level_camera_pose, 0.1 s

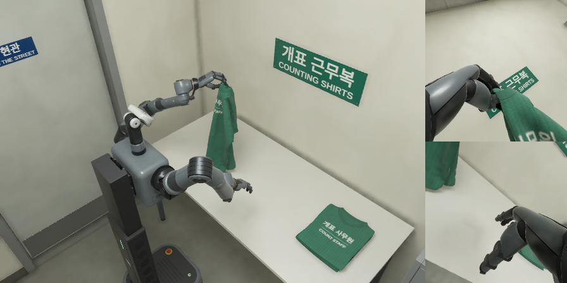R 80 1429 1220, 0 100 0, 75 0 66, 96, tips 17 -13 122, 29 106 123, 6 107 125, -18 107 121. L 19 995 1601, 82 54 19, -53 84 -12, 0, tips 17 -45 120, 25 -60 124, 6 -60 124, -13 -56 121. Base. Camera 1668, -2 65 76, 100 4 0
R520857555500600500575500566096t500500500i500500500m500500500r500500500 L505749650582554519447584488000t500500500i500500500m500500500r500500500 B500500500

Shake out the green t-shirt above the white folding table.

L504743651584551517450586489000t504481491i499516494m500506497r500501500
